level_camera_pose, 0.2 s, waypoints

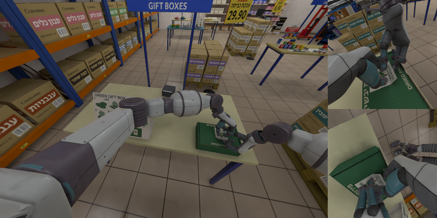R 384 603 352, -46 51 73, -10 78 -61, 10, tips 21 38 153, 23 83 155, 9 54 93. L 384 621 390, -4 97 -22, -98 0 19, 10, tips 23 -37 153, 23 -81 155, 9 -55 93. Base. Head 8 45. Camera 1500, 0 71 71, 100 0 0
R596651338454551573490578439010t500500500i500500500m500500500 L596655347496597478402500519010t500500500i500500500m500500500 B500500500 E500500

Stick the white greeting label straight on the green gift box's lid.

Ri500499499 L596659347496597477402501519012t499502501i500501500
